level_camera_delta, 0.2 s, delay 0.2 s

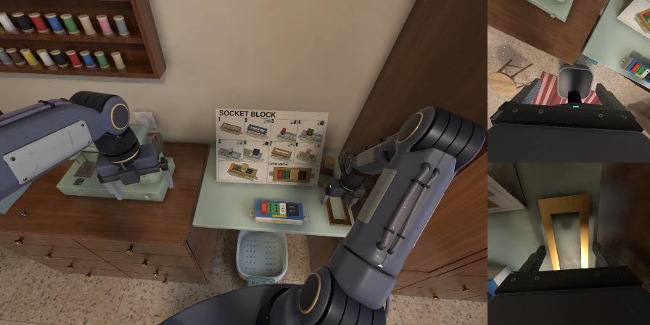R 364 748 436, 0 100 0, 100 0 -8, 93. L -240 453 303, 0 100 0, 96 0 28, 110. Base. Camera 1548, 0 76 65, 100 -1 0

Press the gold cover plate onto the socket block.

R500499500500500500443 L500500500500500500500 B500500500
